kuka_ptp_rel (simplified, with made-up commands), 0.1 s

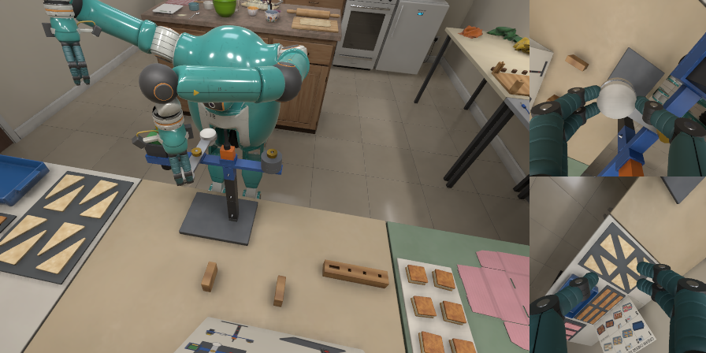R joints 134 102 -90 116 117 -101 -3, 337 -350 429, 21 0 -98, 69 71 15, 46, tips 0 -32 146, 12 31 146, -12 31 147. L joints 109 29 -70 57 99 -102 84, 537 24 320, 1 0 -100, -86 -51 -1, 39, tips 0 28 145, 12 -28 147, -12 -28 146. Torso joints 487. Base. Camera 959 293 805, -68 -10 -73, -18 98 4

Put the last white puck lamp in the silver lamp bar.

R: GRIP(46.4)
L: GRIP(24.5)
L: SET_thumb({thumb_x 0.0, thumb_y 8.7, thumb_z 2.5})
L: SET_index({index_x 0.0, index_y -5.9, index_z 1.5})
L: SET_middle({middle_x 0.0, middle_y -5.9, middle_z 1.5})
